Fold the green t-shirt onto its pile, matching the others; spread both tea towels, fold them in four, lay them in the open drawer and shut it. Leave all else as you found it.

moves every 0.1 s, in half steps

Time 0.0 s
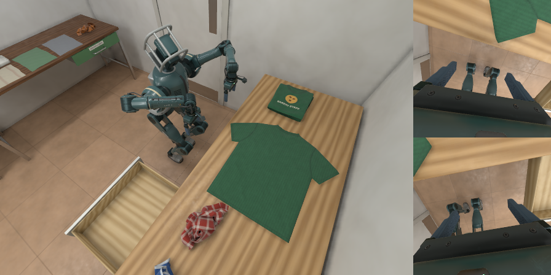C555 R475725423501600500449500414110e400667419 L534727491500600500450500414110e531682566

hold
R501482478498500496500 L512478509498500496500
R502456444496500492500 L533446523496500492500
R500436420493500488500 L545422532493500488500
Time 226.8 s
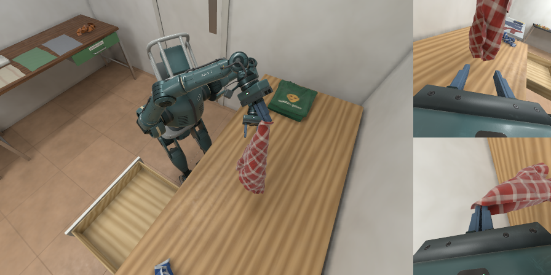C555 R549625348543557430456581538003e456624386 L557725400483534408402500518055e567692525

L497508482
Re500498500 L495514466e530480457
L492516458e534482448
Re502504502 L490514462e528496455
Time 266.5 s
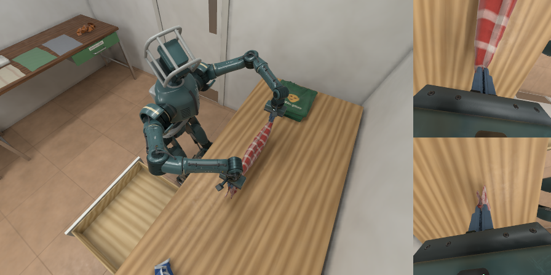C555 R523727330500600500417500555002e448666334 L592728433500600500417500556002e563666503

R488530505496502494500 L492528506496500494500
R488530507496500492500e476504493 L490530508496500494500
R484530509496500492500 L486530511496500492500
R478528511494500490500 L481530513494500490500
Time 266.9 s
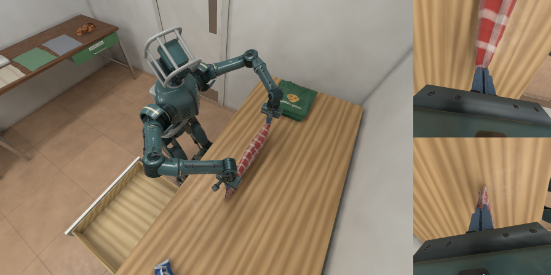C555 R520733331505600497417506556002e443668332 L590734435505600496417506556002e563667508

R475528513494500490500 L477528515494500490500
R477528515494500490500 L477528515494500490500
R479528513494500490500 L479528513494500490500
R479526513494500490500 L479526513494500490500
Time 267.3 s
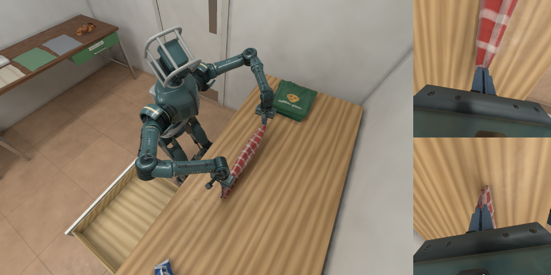C555 R515739334512599492418515555002e435670330 L585740438512599491418515555002e563669514

R479522513494500490500 L479524513494500490500
R479522513494500490500 L481524513494500490500
R480522511494500490500 L481524513494500492500e497504518
R481524513494500490500 L481524513494500492500e497504518
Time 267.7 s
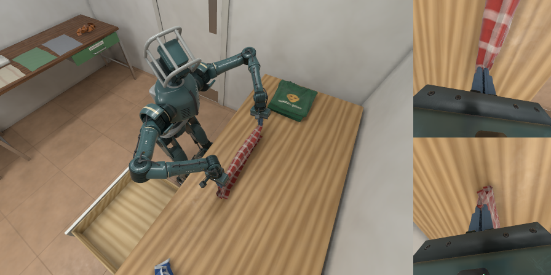C555 R511744337519597488419523554002e429672329 L580745440519597487419523554002e562671519

R479524513494500490500 L479524513494500490500e497506518
R477524513494500490500 L479526515494500490500e497510520
R479524513494500490500e472526497 L479524515494500490500
R479524513494500492500e468530495 L479524515494500490500
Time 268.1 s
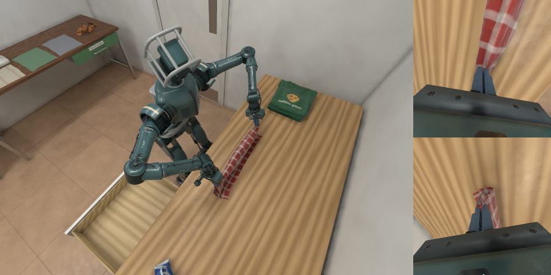C555 R507749339526595483421531553002e423676329 L576750443526595482421531553002e561672524

R479524513494500492500e472532497 L479524513494500490500
R479524513494500490500e472532501 L479526513496500492500e501526516
R477526513494500490500e472530503 L479528515496500492500e501534520
R477526513494500490500 L479528515494500490500e499532520
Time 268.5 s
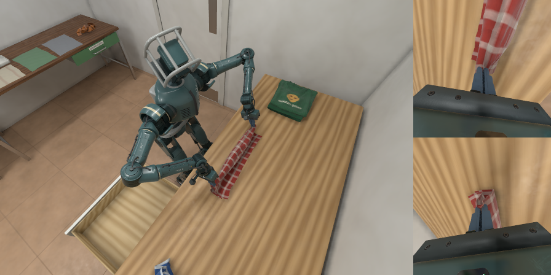C555 R502754342532592479423538552002e417682328 L571755446531593479423538552002e561677527

R477526513494500490500e474526503 L477528515494500490500
R477528515494500490500e472534503 L477528515494498490500
R477528513494500490500 L477528515494500490500
R477526513494500490500 L477528515494500490500
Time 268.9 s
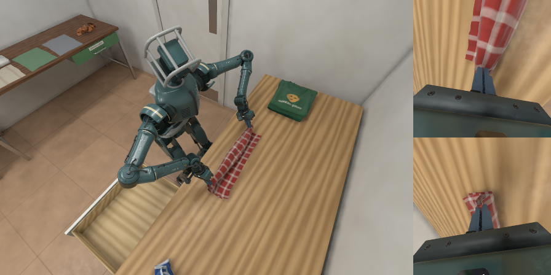C555 R497760345538589475426546550002e411688329 L566761448538589474426546549002e560682531

R477526513494500490500e474524505 L477526515496500490500e499536514
R479524513496500492500e476524507 L479524513496500492500e497536514
R479522513496500492500 L481524513494500492500
R481520513494500492500 L483522513494500492500
